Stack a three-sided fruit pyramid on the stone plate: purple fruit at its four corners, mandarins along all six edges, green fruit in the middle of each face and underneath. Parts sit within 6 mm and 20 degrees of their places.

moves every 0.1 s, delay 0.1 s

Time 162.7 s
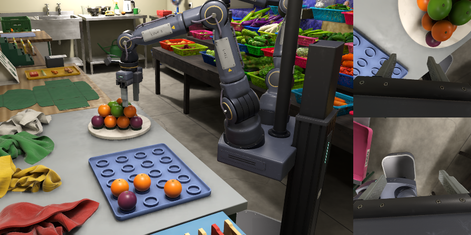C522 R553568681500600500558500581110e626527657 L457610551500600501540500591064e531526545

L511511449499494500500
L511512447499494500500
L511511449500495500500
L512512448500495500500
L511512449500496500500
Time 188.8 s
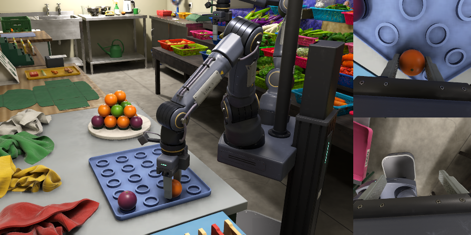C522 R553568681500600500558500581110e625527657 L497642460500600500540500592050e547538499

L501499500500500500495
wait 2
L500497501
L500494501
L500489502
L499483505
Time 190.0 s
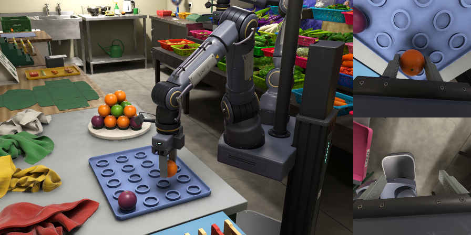C522 R553568681500600500558500581110e625527657 L491629473500600500541500591048e543529517

L479489550501502500500
L479489550501502500500
L479488551501502500500e495494529
L481488549500502500500e498496523
L481489549500503500500
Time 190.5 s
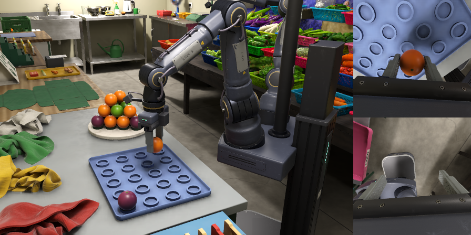C522 R553568681500600500558500581110e625527657 L480624500500600500544500590048e539525533

L480489549
L480489549501502501500
L480489548501502501500
L479488549501502500500
L480488549500502500500
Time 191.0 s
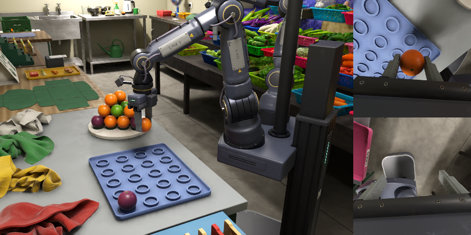C522 R553568681500600500558500581110e625527657 L469618527500600500548500588048e537525540

L480489549500502500500
L480489549501502501500e487504535
L480489548501502501500
L480489549500502500500
L480488549500502500500
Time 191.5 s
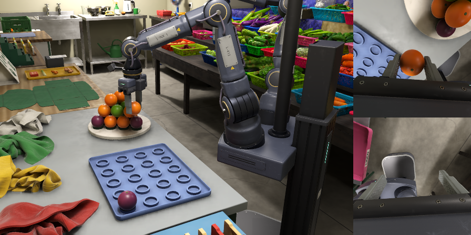C522 R553568681500600500558500581110e626527657 L458612553500600500551500586048e530527558

L480489548500502500500
L481489547501502500500
L483491543501502500500
L486494536501502501500
L491500523e492510517
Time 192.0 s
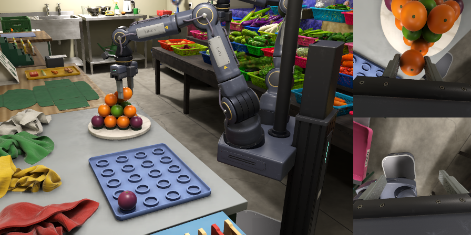C522 R553568681500600500558500581110e626527657 L447607578501600500554500584048e523533571

L495504512e495508512
L498503505e497504506
Le498501501
hold
hold
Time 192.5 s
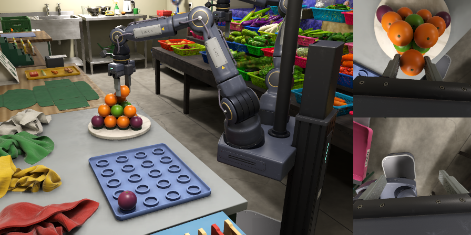C522 R553568681500600500558500581110e626527657 L445609583500600500555500584048e522535575

hold
hold
L502499498
hold
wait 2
L500506499
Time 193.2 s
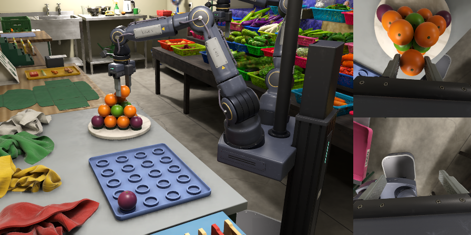C522 R553568681500600500558500581110e626527657 L445609583500600500555500584048e522535574

L500513499
L501518500
L501518500
L501514499
L501507499500500500516
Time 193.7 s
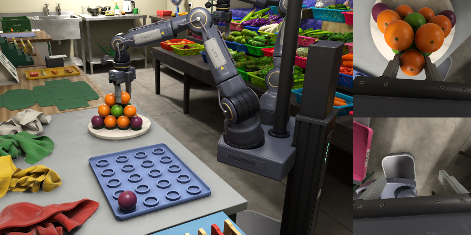C522 R553568681500600500558500581110e626527657 L445617583500600500555500584048e520536576

L501502500
hold
hold
hold
hold
